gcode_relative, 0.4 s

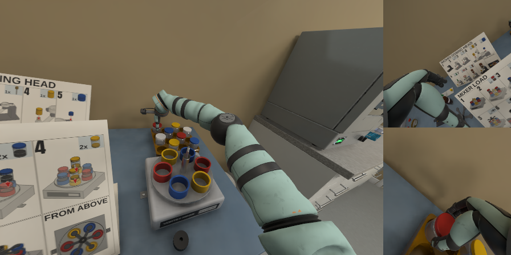R 784 -316 57, 0 0 -100, 92 -38 0, 40, tips 13 10 104, 18 63 105, 4 62 106. L 458 266 455, 0 0 -100, -100 0 0, 81, tips 13 10 103, 18 -89 104, 3 -90 105. Base. Head -38 15. Camera 240 -57 416, 64 -59 -49, -58 -79 19

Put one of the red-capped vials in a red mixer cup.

T1 G91 G1 X-8.0 Y2.9 Z37.9 A0.0 B0.0 C0.0 S23.9
T1 M100 (thumb) 0.1 6.2 -1.0
T1 M100 (index) -0.8 -5.2 -1.2
T1 M100 (middle) -0.1 -3.6 -1.3
